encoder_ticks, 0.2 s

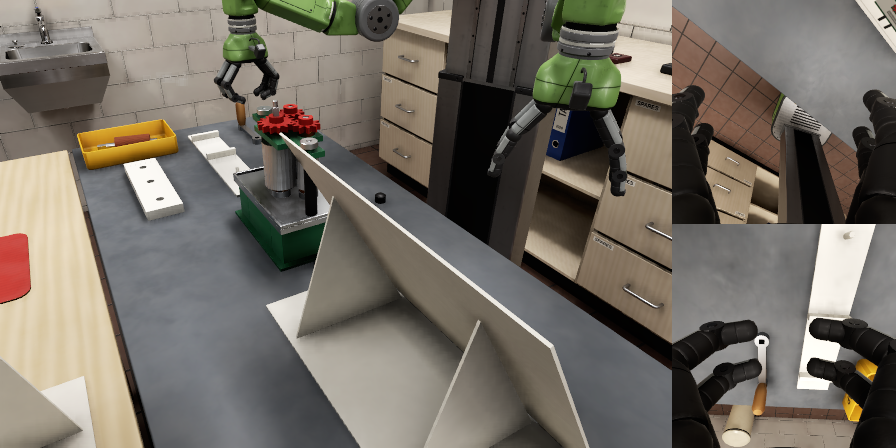R joints 33 -26 56 83 119 149 101, 363 -378 987, 0 1 -100, 97 -26 0, 37, tips 18 -27 131, 18 27 131, -18 27 131, -18 -27 131. L joints 20 -19 77 58 114 155 -158, 455 336 1059, 0 0 -100, 32 -95 0, 126, tips 18 74 147, 18 -74 147, -18 -74 147, -18 74 147. Torso joints 844. Base. Camera 1094 508 1345, -65 -56 -52, -65 76 -1
2425,1747,2689,2996,3406,3747,3197,37,18,-27,131,18,27,131,-18,27,131,-18,-27,131,2281,1836,2920,2704,3340,3817,247,126,18,74,147,18,-74,147,-18,-74,147,-18,74,147,844,0,0,2048

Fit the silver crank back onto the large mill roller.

2521,1766,2635,3003,3450,3684,3171,38,18,-27,131,18,27,131,-18,27,131,-18,-27,131,2280,1836,2919,2704,3340,3817,247,126,18,74,147,18,-74,147,-18,-74,147,-18,74,147,844,0,0,2048
